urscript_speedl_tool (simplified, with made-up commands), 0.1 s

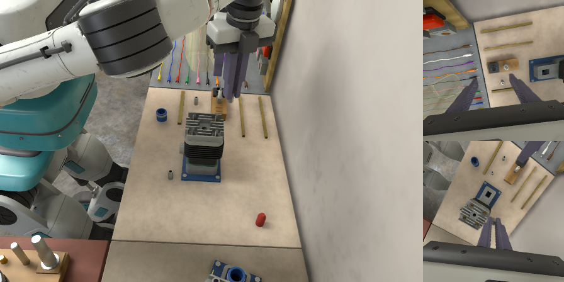R 82 431 596, 0 100 0, 91 0 41, 10. L 60 505 840, 0 100 0, -2 0 -100, 86. Base. Camera 644, 6 70 71, 100 -8 0

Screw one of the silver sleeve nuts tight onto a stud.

right: speedl(in_tool([0.004, -0.022, -0.029, 0.02, -0.02, -1.40]), a=5)
right: rq_move(255)
left: speedl(in_tool([0.000, 0.000, 0.000, 0.00, 0.00, 0.00]), a=5)
left: rq_move(84)
set_base([0.000, 0.000, 0.00])
